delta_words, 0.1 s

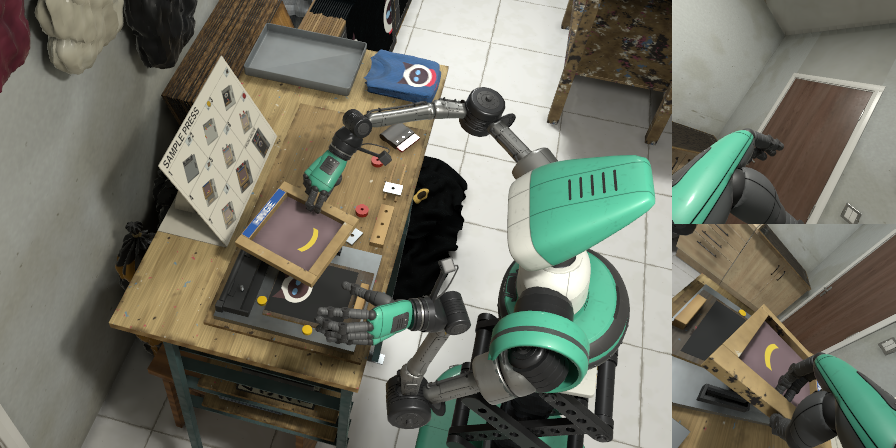R 12 1477 1240, -20 98 1, -54 -10 -83, 20, tips 15 31 123, 24 65 125, 6 66 126, -10 43 56, -22 42 51. L 41 1183 768, -92 9 38, 38 44 81, 96, tips 15 12 123, 21 -106 124, 4 -106 125, -13 -107 122, -28 -104 102. Base. Camera 1640, 3 78 62, 100 -4 0

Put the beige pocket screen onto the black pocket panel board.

R left 13 down 6 near 41 ccw 10 close 15t504522493i498488496m500485493r500500500l500500500 L right 1 tipaway 0 B500500500
